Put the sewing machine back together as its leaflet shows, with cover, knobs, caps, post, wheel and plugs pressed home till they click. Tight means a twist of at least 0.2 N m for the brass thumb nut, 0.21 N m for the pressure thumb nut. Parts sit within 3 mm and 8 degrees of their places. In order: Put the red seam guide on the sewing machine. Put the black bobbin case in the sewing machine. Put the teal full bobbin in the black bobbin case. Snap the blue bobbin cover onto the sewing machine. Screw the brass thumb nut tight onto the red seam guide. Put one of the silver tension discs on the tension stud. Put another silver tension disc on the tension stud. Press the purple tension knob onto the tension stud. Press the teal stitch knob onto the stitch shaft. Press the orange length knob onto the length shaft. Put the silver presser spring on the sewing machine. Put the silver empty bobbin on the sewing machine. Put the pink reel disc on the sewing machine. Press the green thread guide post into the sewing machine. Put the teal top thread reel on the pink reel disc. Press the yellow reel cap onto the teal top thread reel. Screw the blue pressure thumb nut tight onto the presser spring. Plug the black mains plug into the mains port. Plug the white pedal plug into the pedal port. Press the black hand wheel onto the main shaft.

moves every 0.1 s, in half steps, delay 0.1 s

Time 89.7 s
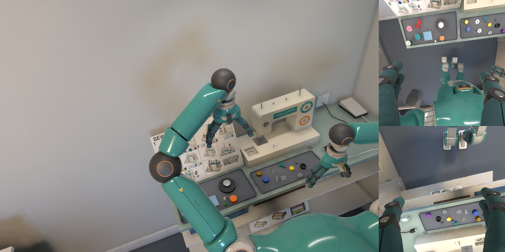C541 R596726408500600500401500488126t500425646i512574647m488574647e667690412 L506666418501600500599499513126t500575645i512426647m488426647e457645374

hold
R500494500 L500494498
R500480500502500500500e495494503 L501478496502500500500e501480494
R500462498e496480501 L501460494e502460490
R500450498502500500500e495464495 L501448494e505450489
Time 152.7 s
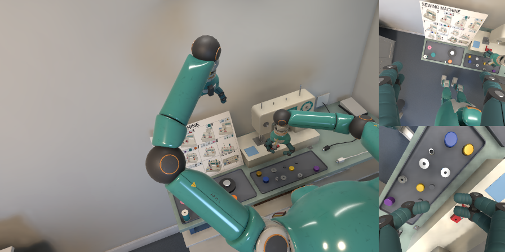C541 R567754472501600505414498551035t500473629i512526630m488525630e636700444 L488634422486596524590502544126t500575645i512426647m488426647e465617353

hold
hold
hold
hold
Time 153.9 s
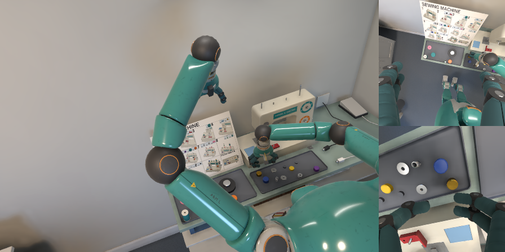C541 R544765465503599510400504492035t500473629i512526630m488525630e617703443 L488634422486596524590502544126t500575645i512426647m488426647e465617353

R481510493502482499500
hold
hold
R500500500
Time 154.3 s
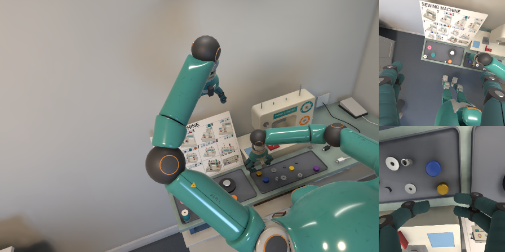C541 R541767464503599511402505480035t500473629i512526630m488525630e611704441 L488634422486596524590502544126t500575645i512426647m488426647e465617353

R500502500500498500500
R500516500500482500500
R500530500500466500500
R502540499500466500500
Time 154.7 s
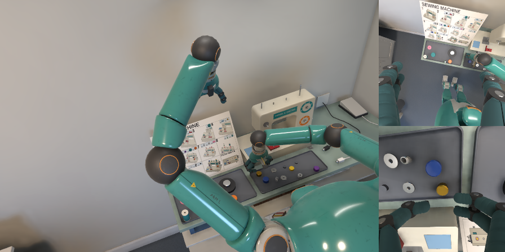C541 R540770464501599512406505468035t500473629i512526630m488525630e612705441 L488634422486596524590502544126t500575645i512426647m488426647e465617353

R500542498500474500500
R500536500500484500500
R500526500t500504500i500496500m500496500
Ri500495500m500495500
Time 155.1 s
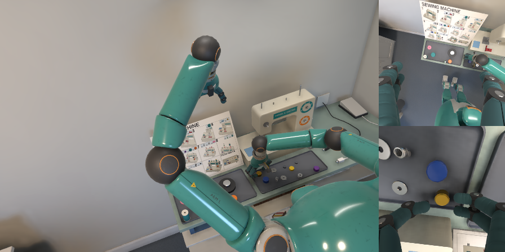C541 R541777464500599512411505456035t500473629i512526630m488525630e612708440 L488634422486596524590502544126t500575645i512426647m488426647e465617353

Rt500504500i500495500m500495500
Rt500503500i500495500m500495500
R500500500i500495500m500495500
Rt500503500i500495500m500495500
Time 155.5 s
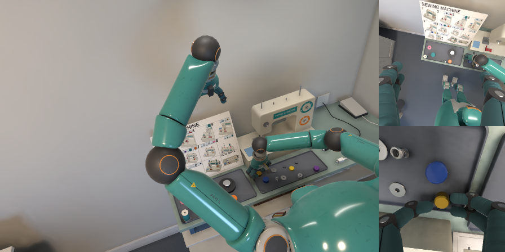C541 R541778464500599512411505456023t500478629i512519630m488518630e612709440 L488634422486596524590502544126t500575645i512426647m488426647e465617353

Rt500503500i500495500m500495500
Rt500504500i500495500m500495500
Rt500504500i500495500m500495500
Rt500499500i500499500m500500501
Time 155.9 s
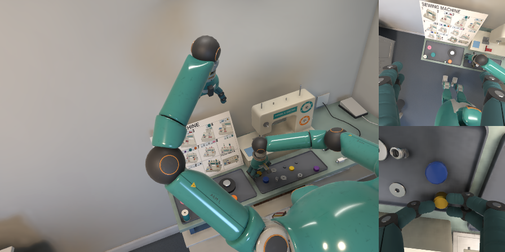C541 R541778464500599512411505456015t500481630i512514631m488513631e612709440 L488634422486596524590502544126t500575645i512426647m488426647e465617353

Rt500502498i500498498m500498498
Rt500503498
Rt500504499i500497499m500497499
Rt500504499i500496499
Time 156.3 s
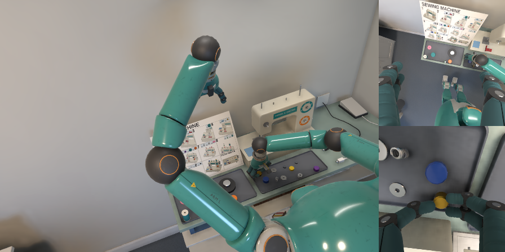C541 R541778464500599512410505456014t500482629i512514631m488512629e612709440 L488634422486596524590502544126t500575645i512426647m488426647e465617353

Rt500503499
Rt500503499m500498500
Rt500503499i500497499m500498499
Rt500503499i500497499m500497499
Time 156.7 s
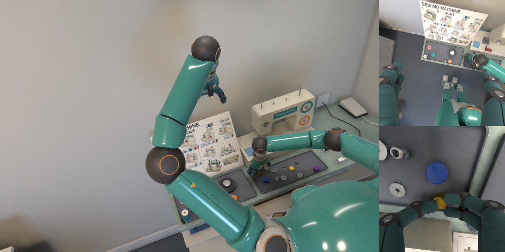C541 R541778464500599512410505456007t500486628i512510630m488509629e612709440 L488634422486596524590502544126t500575645i512426647m488426647e465617353

Rt500503499i500496499m500497499
Rt500503499i500496499m500497499
Rt500503499i500496499m500497499
Rt500504499i500497499m500497499
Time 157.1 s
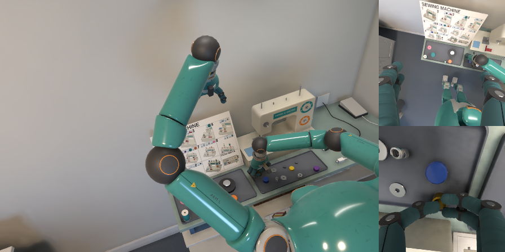C541 R541778464500599512410505456000t500490627i512506628m488506628e612709440 L488634422486596524590502544126t500575645i512426647m488426647e465617353

Rt500502503i500498502m500498502
Rt500502503
Rt500494502i500509502m500509502
Rt500484502i500520501m500517501
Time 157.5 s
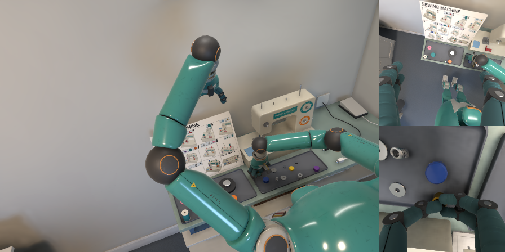C541 R541778464500599512411505456000t500492629i512504630m488505630e612709440 L488634422486596524590502544126t500575645i512426647m488426647e465617353

Rt500477502i500526500m500519501
Rt500478501i500517500
Rt500483501i500506500m500507500
Ri500499500
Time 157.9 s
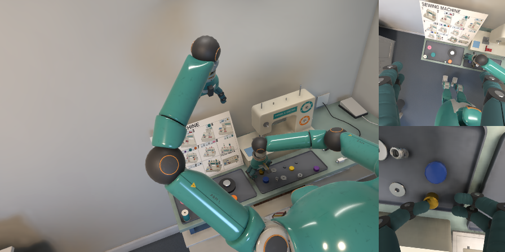C541 R540778464500599512411505456041t500468629i512528630m488524631e612709440 L488634422486596524590502544126t500575645i512426647m488426647e465617353

Rt500495500
Rt500499500
Rt500502500
Rt500504501
Rt500506501
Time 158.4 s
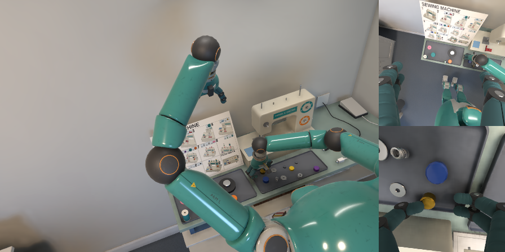C541 R541778464500599512410506456043t500465629i512526630m488525631e612709440 L488634422486596524590502544126t500575645i512426647m488426647e465617353

Rt500506501
Rt500506500
Rt500505500
Rt500504500
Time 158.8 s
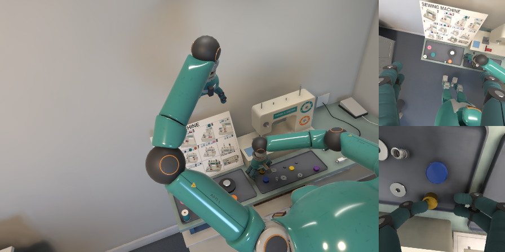C541 R541778464500599512410506456037t500471630i512526630m488525631e612709440 L488634422486596524590502544126t500575645i512426647m488426647e465617353

R500498500t500503500
hold
R500496502
R498494501t500499500
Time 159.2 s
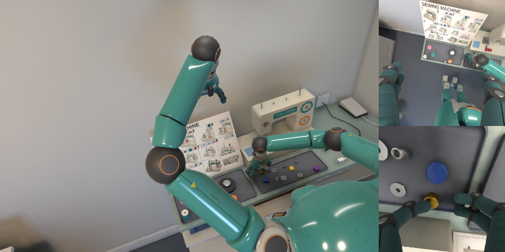C541 R541778464500599512411505456033t500475630i512526630m488525631e612708440 L488634422486596524590502544126t500575645i512426647m488426647e465617353

R500490500
R500484500
R500476500
R500470500
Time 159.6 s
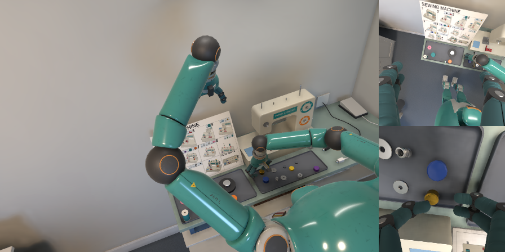C541 R540774464500599512411505456035t500474630i512526630m488525631e612707441 L488634422486596524590502544126t500575645i512426647m488426647e465617353

R500468500
R500470500
R500478500
R500486500
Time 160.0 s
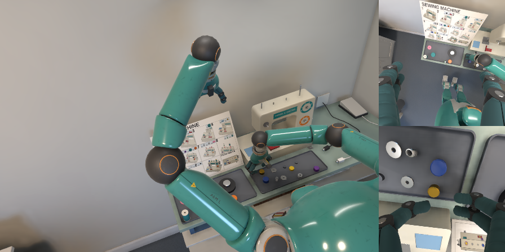C541 R540768464500599512411505456035t500474630i512526630m488525631e613704442 L488634422486596524590502544126t500575645i512426647m488426647e465617353

hold
R500498500
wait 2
R505510503500498500500
R511522507500494500500
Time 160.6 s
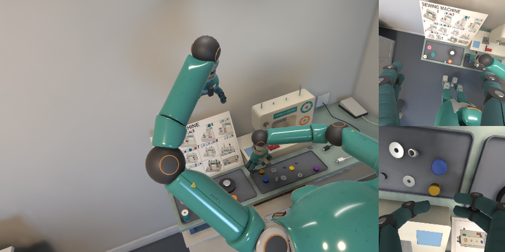C541 R541767464500599512411505455035t500474630i512526630m488525631e614704442 L488634422486596524590502544126t500575645i512426647m488426647e465617353

R518534511500490500500
R520542511500488500500
R515542508500492500500
R507536504500496500500
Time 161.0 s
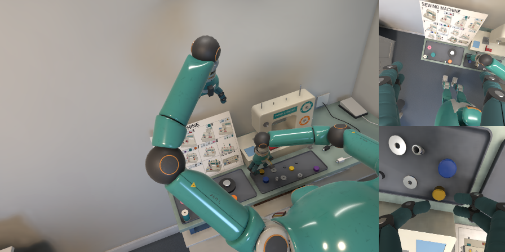C541 R544775466499599512414505449035t500474630i512526630m488525631e616708441 L488634422486596524590502544126t500575645i512426647m488426647e465617353

R502526500
R500518500t500504500i500496500m500496500
R500510500t500505500i500495500m500495500
R500504500m500495500
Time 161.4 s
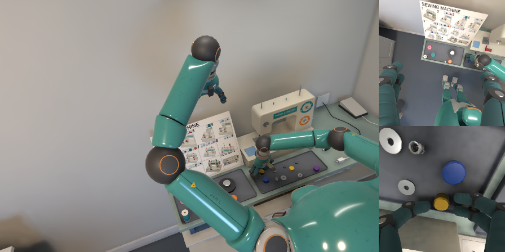C541 R545780466499599512415506448031t500476630i512524630m488523631e616710440 L488634422486596524590502544126t500575645i512426647m488426647e465617353

Rt500503500i500495500m500495500
Rt500502500i500495501m500495500
Rt500502500m500495500
Rt500503500i500495500m500495500
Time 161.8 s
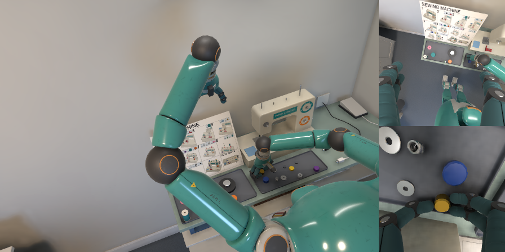C541 R545780466499599512415506448022t500479630i512519631m488518631e616710440 L488634422486596524590502544126t500575645i512426647m488426647e465617353

Rt500498500i500494500m500500499
hold
Rt500503499i500499499m500497499
Rt500507497i500498498m500495499
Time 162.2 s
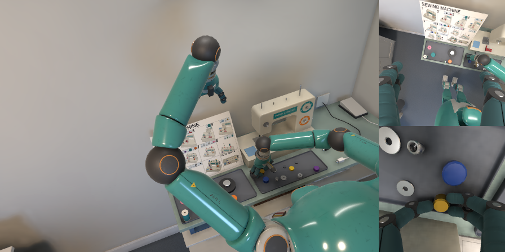C541 R545780466499599512414505448021t500477630i512514631m488517630e616710440 L488634422486596524590502544126t500575645i512426647m488426647e465617353

Ri500499498
Rt500505498
Ri500497498m500495498
Rt500505498i500496498
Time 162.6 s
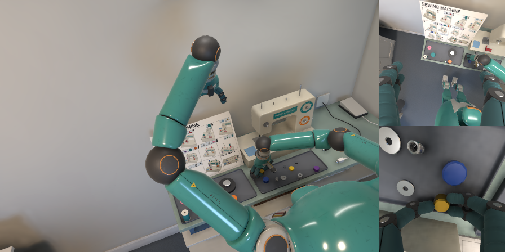C541 R545780466499599512414505448018t500480629i512515631m488516631e616710440 L488634422486596524590502544126t500575645i512426647m488426647e465617353

hold
hold
R500494500m500494497
R501482502500498500500t500506498
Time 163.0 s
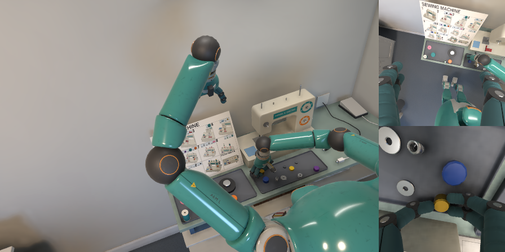C541 R545780466499599512414505448018t500480629i512515631m488516631e616709440 L488634422486596524590502544126t500575645i512426647m488426647e465617353

R509458513500490500500t500507498i500494498m500493497
R518436525498478500500i500494497
R527414540498466500500m500492496
R536402552498456500500t500507497
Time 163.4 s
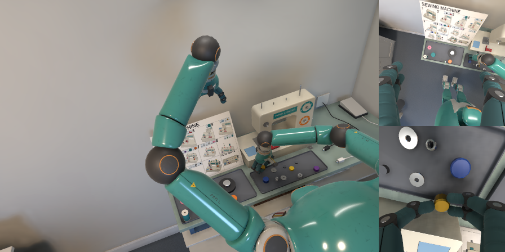C541 R547772469498599511419505441018t500481629i512515631m488516631e619705442 L488634422486596524590502544126t500575645i512426647m488426647e465617353

R541406558500452500500i500493496m500491495
R545426561500452500500
R553466569500454500500
R557500576500456500500
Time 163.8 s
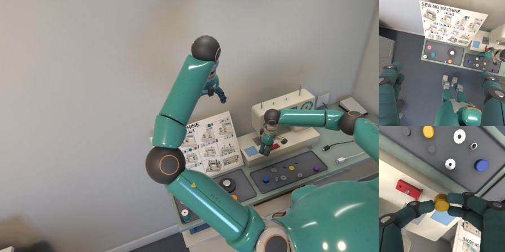C541 R556752482494599510447505415018t500481629i512515631m488516631e629693446 L488634422486596524590502544126t500575645i512426647m488426647e465617353

R547518561500466500500
R529516540500478500500
R514510520500488500500
R506504510
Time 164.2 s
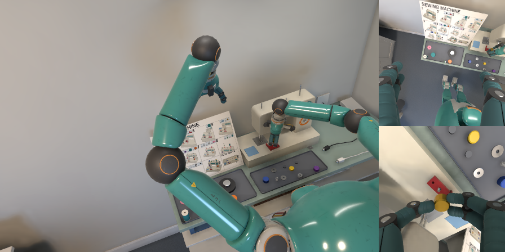C541 R565754494492599508467505406018t500481629i512515631m488516631e631694446 L488634422486596524590502544126t500575645i512426647m488426647e465617353

hold
hold
hold
R500502500501498502500
R500504498499496506500
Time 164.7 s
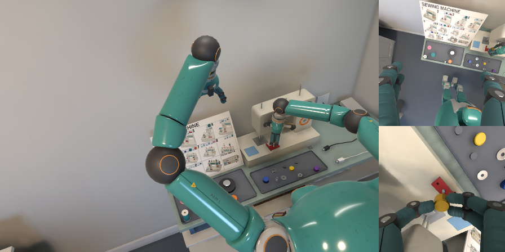C541 R566755495492599508468505405018t500481629i512515631m488516631e631694446 L488634422486596524590502544126t500575645i512426647m488426647e465617353

R502508499499498506500
R500510500499498506500e506500500
R500512500
R500510500
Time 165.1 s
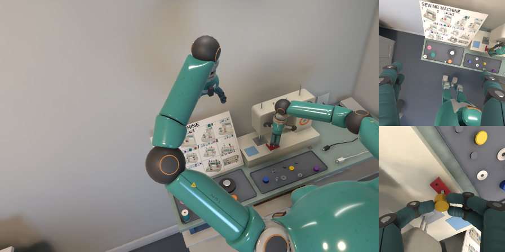C541 R565757494487599507470503405018t500481629i512515631m488516631e632694446 L488634422486596524590502544126t500575645i512426647m488426647e465617353

R500514498
R500512500
R500510500
R500510500t500507498m500490494
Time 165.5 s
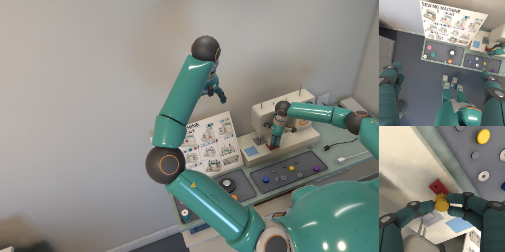C541 R566759494487599507470503405018t500481629i512515631m488516631e632696445 L488634422486596524590502544126t500575645i512426647m488426647e465617353

R500510500
R500512500
R500512500
R500512500
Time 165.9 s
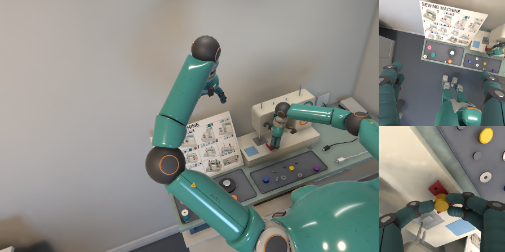C541 R566761494487599507470503405018t500480630i512515631m488516631e632697445 L488634422486596524590502544126t500575645i512426647m488426647e465617353

R500512500
R500510500
R500500500
hold
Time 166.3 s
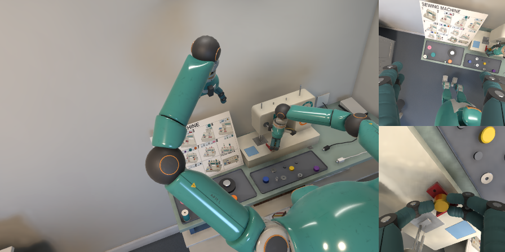C541 R565763494487599507470503405018t500480630i512515631m488515630e632698445 L488634422486596524590502544126t500575645i512426647m488426647e465617353

hold
hold
hold
hold
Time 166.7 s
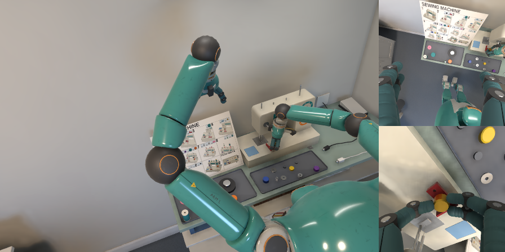C541 R565763494487599507470503405018t500480630i512515631m488515631e632698445 L488634422486596524590502544126t500575645i512426647m488426647e465617353

R501500502500530500500
R500500502500556500500t500506497i500495498m500492496
R500500502500540500500t500502499i500498499m500497498
R501500502500508502500t500499500i500501500m500501500
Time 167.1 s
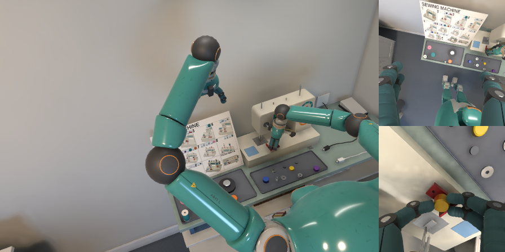C541 R565763494489599510448503415018t500480630i512515631m488516631e632698445 L488634422486596524590502544126t500575645i512426647m488426647e465617353

R501506502501490504500t500498500i500502500m500502500
R500510502503478505500
R500508502501446504500
R500504502500416502500t500505500i500499500
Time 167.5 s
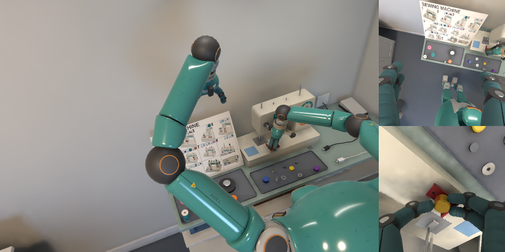C541 R565764495486599510454502411022t500479630i512517631m488518631e633699445 L488634422486596524590502544126t500575645i512426647m488426647e465617353

R500500500500436502500t500507500m500499500
R500500500500480500500t500507499i500499499
R500500500500536500500t500501498i500498499m500498499
R499500498500582500500t500503497i500495498m500495498
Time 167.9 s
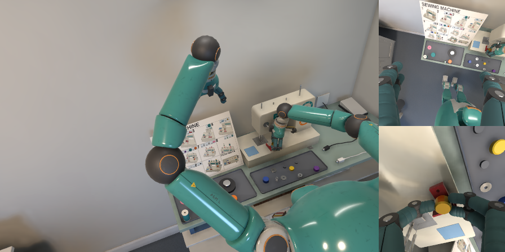C541 R565764495483598503492502400018t500482631i512518631m488518631e632699445 L488634422486596524590502544126t500575645i512426647m488426647e465617353

R499500498502604500500t500507495i500492496m500493496e507516496
R498498500502612499500t500508495m500493497
R500498502502586500500t500504498i500496499m500497499
R500498502t500500501i500500501m500501500
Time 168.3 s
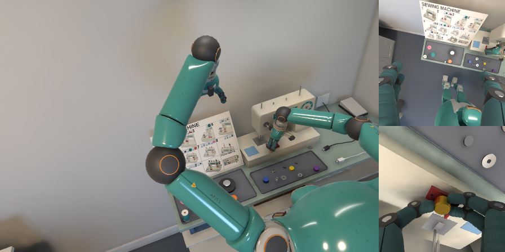C541 R566764495491598515424502435017t500482630i512517630m488516630e632702444 L488634422486596524590502544126t500575645i512426647m488426647e465617353

R500498502500480500500t500498500i500502500m500502500
R500500502498426500500m500502500
R500500500498398500500
R500500500500390500500
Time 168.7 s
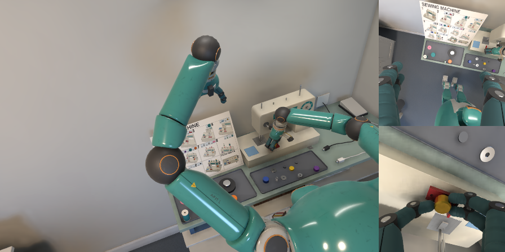C541 R565764495487598511444502417021t500480630i512519631m488518631e633701444 L488634422486596524590502544126t500575645i512426647m488426647e465617353

R500500500500406500500t500501500i500495500m500495500
R500500500500450500500
R500500500500504500500i500495500m500500499
R500502500500556500500t500504498i500499499m500499499e509514496
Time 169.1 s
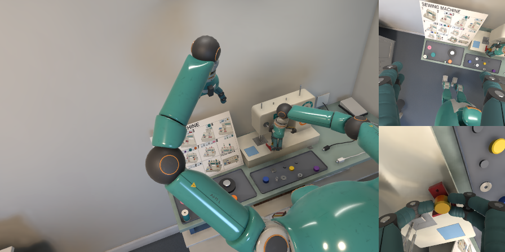C541 R565764495483598503493502400020t500480630i512517631m488516631e632701444 L488634422486596524590502544126t500575645i512426647m488426647e465617353

R500502500500592500500t500507496i500497497m500496497
R500500500500610500500t500509495i500495496m500494497
R498498501502608500500t500506497i500496498m500495498
R498498501502568500500t500502499i500498499m500498499
